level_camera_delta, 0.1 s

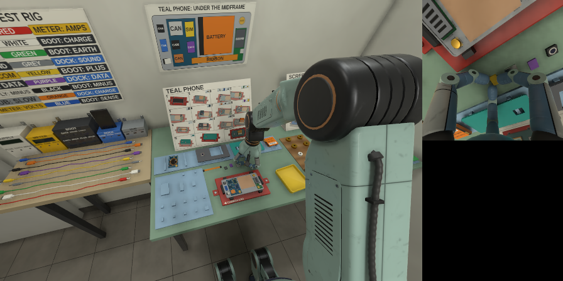R 163 596 430, 0 100 0, -67 0 74, 15, tips 0 -15 133, 14 9 133, -13 7 133. Base. Head -14 46. Camera 1396, 0 72 70, 100 0 0

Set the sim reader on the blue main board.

R500501500500500500485t500502498i495497497m504498497
